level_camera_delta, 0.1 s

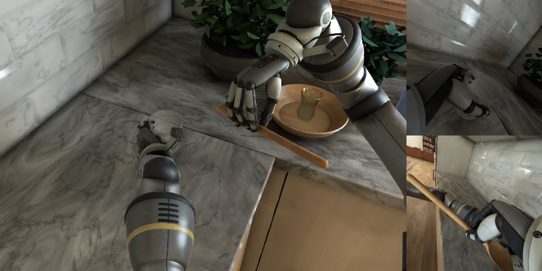R 105 376 443, 0 90 -44, -89 -20 -40, 5, tips 13 26 104, 17 44 106, 2 43 105, -12 56 103, -24 62 92. L -58 564 629, 44 39 81, 88 0 -48, 68, tips 13 0 105, 17 -81 105, 3 -80 105, -11 -78 102, -23 -77 91. Camera 657, 4 67 74, 100 -5 0

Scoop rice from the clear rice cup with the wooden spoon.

R498498491500499500495t503529487i499481490m502491495r500499500l500500500 L502461493507502506485t500480500i500513501m500505500r500504500l500500500
